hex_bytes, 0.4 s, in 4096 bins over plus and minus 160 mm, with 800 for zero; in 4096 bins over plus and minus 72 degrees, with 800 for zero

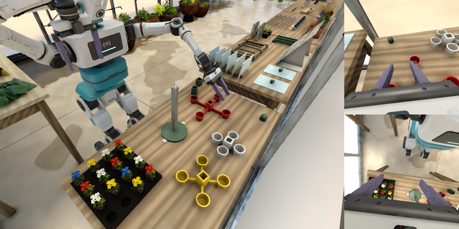R -363 345 685, 0 100 0, 64 0 77, 128. L 327 647 839, 56 71 -44, -61 0 -79, 58. Base. Camera 749, 0 69 72, 100 0 0

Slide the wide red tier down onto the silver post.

8008008008008008000007BA84D7B28008008008B1800800800
